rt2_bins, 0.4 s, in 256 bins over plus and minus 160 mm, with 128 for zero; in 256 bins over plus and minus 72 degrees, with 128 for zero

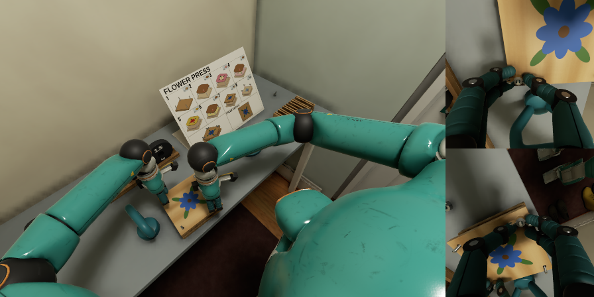R 375 87 866, -1 1 -100, -95 31 1, 12, tips 0 -13 145, 12 17 147, -12 15 146. L 488 213 865, 1 0 -100, -100 6 -1, 12, tips 0 14 145, 12 -14 146, -12 -16 147. Base. Camera 99 184 1483, 55 -30 -78, -56 -83 -7

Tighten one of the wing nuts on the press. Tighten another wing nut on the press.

0 127 128 129 127 128 153 182 128 119 128 128 135 128 128 131 128 129 128 130 128 129 153 180 128 137 127 128 125 128 128 121 128 128 128 128
